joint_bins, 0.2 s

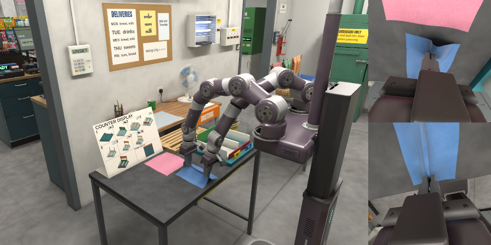R joints -57 62 39 48 -25 27 82, 364 197 58, 22 -1 -98, -7 -100 0, 8. L joints -1 61 31 64 0 23 -3, 502 185 55, 1 0 -100, -6 -100 0, 2. Torso joints 853. Base. Camera -341 1182 832, 61 -70 -37, -75 -66 -1

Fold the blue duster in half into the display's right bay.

128 128 127 128 129 129 127 13 128 127 128 128 128 129 128 11 128 128 128 128
